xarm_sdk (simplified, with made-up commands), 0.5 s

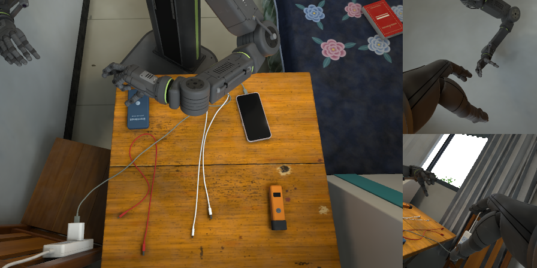R 434 -51 863, 18 77 -61, 38 52 77, 81, tips 13 -8 104, 18 85 105, 3 86 106, -11 87 102, -24 85 87. L 390 219 891, 56 -61 -56, 25 77 -59, 72, tips 13 3 105, 20 -82 106, 5 -82 105, -8 -34 55, -18 -33 50. Base. Camera 575 585 1551, -28 -18 -94, -55 84 0
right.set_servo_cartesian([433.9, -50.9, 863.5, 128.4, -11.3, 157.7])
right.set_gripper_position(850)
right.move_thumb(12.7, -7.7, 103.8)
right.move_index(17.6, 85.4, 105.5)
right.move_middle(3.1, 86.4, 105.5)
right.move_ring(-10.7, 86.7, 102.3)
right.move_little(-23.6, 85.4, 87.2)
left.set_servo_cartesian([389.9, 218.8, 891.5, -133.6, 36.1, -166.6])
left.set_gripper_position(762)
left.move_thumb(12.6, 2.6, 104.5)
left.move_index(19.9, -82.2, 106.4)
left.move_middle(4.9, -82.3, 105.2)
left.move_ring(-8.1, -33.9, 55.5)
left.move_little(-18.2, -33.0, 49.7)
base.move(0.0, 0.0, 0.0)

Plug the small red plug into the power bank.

right.set_servo_cartesian([434.0, -50.9, 863.4, 128.4, -11.3, 157.7])
right.move_thumb(12.6, -8.5, 104.5)
right.move_index(17.7, 87.2, 105.2)
right.move_middle(3.1, 87.1, 105.5)
right.move_ring(-10.7, 87.0, 102.3)
right.move_little(-23.6, 85.6, 87.4)
left.set_servo_cartesian([460.2, 250.0, 871.3, -131.3, 22.8, -140.6])
left.set_gripper_position(298)
left.move_thumb(12.6, -21.3, 104.5)
left.move_index(19.7, -61.0, 105.1)
left.move_middle(4.9, -59.0, 105.3)
left.move_ring(-8.6, -34.1, 54.9)
left.move_little(-18.1, -33.0, 49.8)
